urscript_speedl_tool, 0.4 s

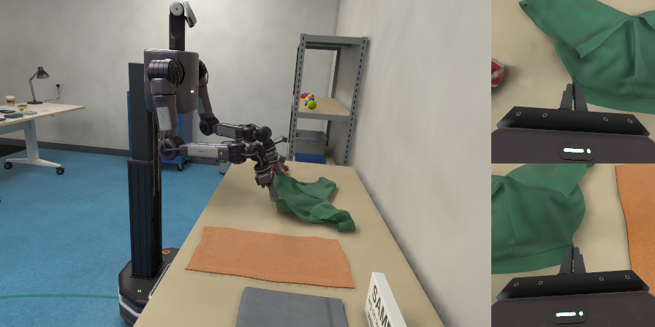R 155 531 1275, 44 90 -6, -13 0 -99, 2. L 202 529 1602, 45 89 -5, -11 0 -99, 4. Base. Camera 1417, 2 29 96, 100 -6 0

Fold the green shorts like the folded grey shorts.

speedl(in_tool([0.108, -0.013, -0.086, 0.00, 0.15, -0.01]), a=5) # right
rq_move(255) # right
speedl(in_tool([0.110, -0.007, -0.085, -0.02, 0.14, 0.02]), a=5) # left
rq_move(241) # left
set_base([0.000, 0.000, 0.000])
